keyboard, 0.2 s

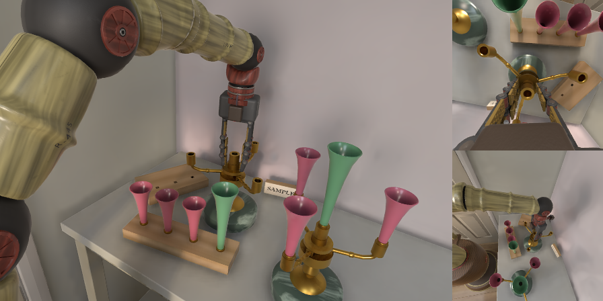R 47 393 697, -1 100 0, -97 -1 26, 40. Base. Camera 579, 3 47 88, 100 -7 0

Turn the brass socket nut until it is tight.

> d1 r1 q15
